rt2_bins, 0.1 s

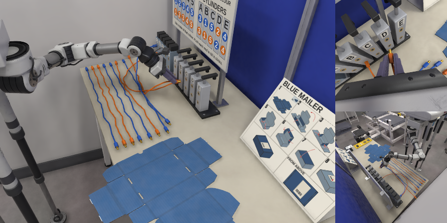R 836 50 144, 65 -24 -72, -36 -93 -1, 14. Base. Camera 447 -968 847, 26 73 -63, 94 -33 0

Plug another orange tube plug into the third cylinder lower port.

0 132 135 122 128 129 141 254 128 128 128
